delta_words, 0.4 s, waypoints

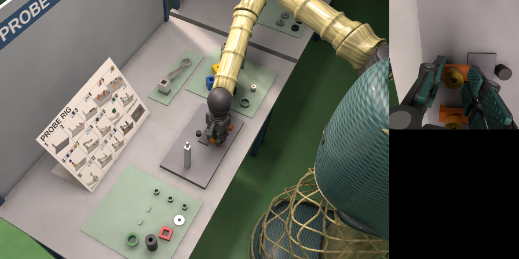R 98 1223 786, 1 100 0, -71 1 71, 35. Base. Camera 1281, 1 83 56, 100 -1 0

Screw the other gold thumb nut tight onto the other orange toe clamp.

R right 0 cw 1 close 21 B500500500
